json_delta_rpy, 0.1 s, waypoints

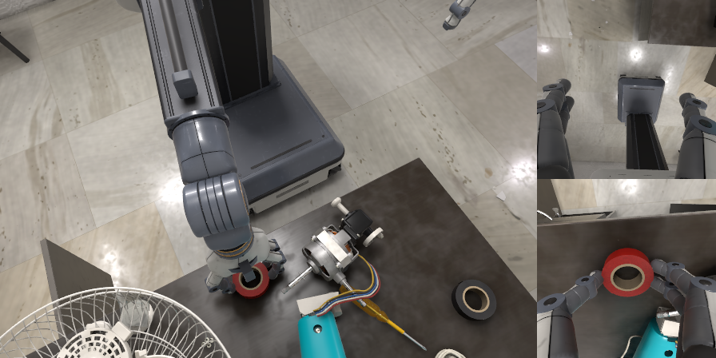R 671 -298 21, 13 0 -99, 2 100 1, 54, tips 0 -35 145, 12 36 146, -12 36 146. L 551 172 288, 0 0 -100, 0 -100 0, 126, tips 0 75 145, 12 -74 147, -12 -74 147. Camera 832 -308 674, -42 17 -89, 45 89 -5

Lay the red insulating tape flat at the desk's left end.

{"right": {"position": {"x": -1.0, "y": 0.4, "z": 12.8}, "rotation": {"roll": 0.2, "pitch": 0.1, "yaw": -0.7}, "grip": 0.32, "thumb": {"thumb_x": 0.0, "thumb_y": 13.8, "thumb_z": -2.9}, "index": {"index_x": 0.0, "index_y": -11.9, "index_z": -1.9}, "middle": {"middle_x": 0.0, "middle_y": -11.8, "middle_z": -1.9}}, "left": {"position": {"x": 0.0, "y": 0.3, "z": 0.2}, "rotation": {"roll": 0.0, "pitch": -0.1, "yaw": 0.0}}}
